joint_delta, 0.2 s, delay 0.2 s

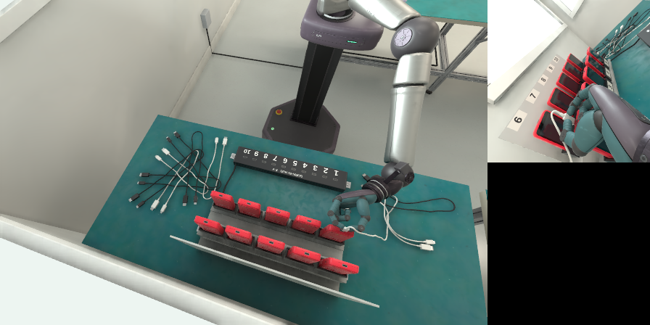R joints -37 89 -23 42 98 -61 45, 813 190 157, 100 1 -1, 1 -100 -7, 2, tips 17 34 107, 18 56 109, 7 45 63, -10 43 56, -22 42 51. Torso joints 747. Base. Camera 985 17 754, -41 -21 -89, -35 93 -6

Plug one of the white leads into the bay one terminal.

R497489499516497503505498t503520488i504480486m500499500r500500500l500500500
